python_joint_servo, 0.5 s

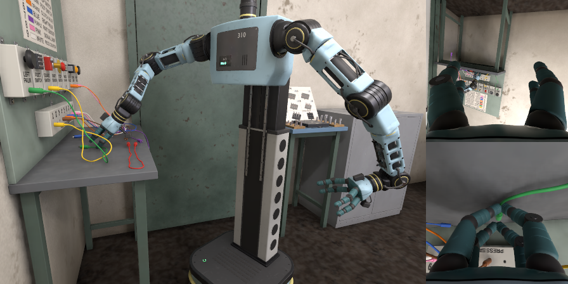R joints 61 68 -101 105 18 -63 20, 492 -418 847, 52 -43 -74, 64 77 1, 0, tips 19 1 130, 19 11 132, -19 4 132, -19 -5 133. L joints -14 50 -118 43 67 98 -97, 3 365 724, 64 -67 -39, 68 72 -12, 112, tips 19 66 131, 19 -66 131, -19 -66 131, -19 66 131. Torso joints 760. Base. Camera 844 626 1101, -69 -69 -24, -71 70 2
right.servo_j([1.066, 1.188, -1.757, 1.824, 0.314, -1.095, 0.353])
right.gripper.move(0.000)
right.move_thumb(0.019, 0.001, 0.130)
right.move_index(0.019, 0.011, 0.132)
right.move_middle(-0.019, 0.004, 0.132)
right.move_ring(-0.019, -0.005, 0.133)
left.servo_j([-0.236, 0.876, -2.057, 0.746, 1.161, 1.703, -1.697])
left.gripper.move(0.112)
left.move_thumb(0.019, 0.066, 0.131)
left.move_index(0.019, -0.066, 0.131)
left.move_middle(-0.019, -0.066, 0.131)
left.move_ring(-0.019, 0.066, 0.131)
torso.move(0.760)
base.move(0.000, 0.000, 0.000)

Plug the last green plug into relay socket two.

right.servo_j([1.064, 1.185, -1.760, 1.821, 0.318, -1.095, 0.349])
right.gripper.move(0.026)
right.move_thumb(0.019, -0.022, 0.131)
right.move_index(0.019, 0.023, 0.131)
right.move_middle(-0.019, 0.021, 0.131)
right.move_ring(-0.019, -0.021, 0.131)
left.servo_j([-0.235, 0.879, -2.057, 0.751, 1.161, 1.702, -1.699])
